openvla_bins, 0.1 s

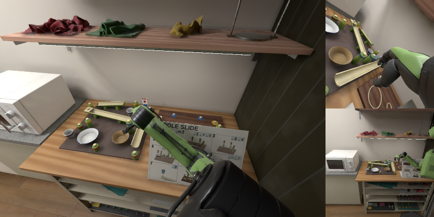R -106 68 712, 13 54 83, -43 -73 54, 48, tips 15 15 124, 23 78 125, 6 78 125, -10 41 66. Base. Head -49 39. Camera 702, 0 -77 -63

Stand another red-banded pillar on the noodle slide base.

125 142 128 120 126 116 127 128 128 128 128 128 128 128 128 128 128 128 128 128 128 128 128 128
